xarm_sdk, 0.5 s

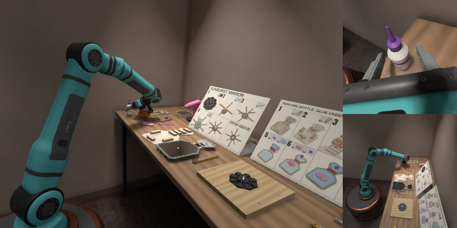R 655 439 61, -46 72 -52, 84 54 0, 70. Base. Camera 68 -783 408, 60 76 -27, 79 -61 6
arm.set_servo_cartesian([655.4, 439.4, 60.8, -179.6, -58.9, 122.1])
arm.set_gripper_position(538)
base.move(0.0, 0.0, 0.0)

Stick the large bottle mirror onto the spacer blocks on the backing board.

arm.set_servo_cartesian([643.6, 392.7, 79.7, -179.5, -57.4, 123.5])
base.move(0.0, 0.1, 0.0)
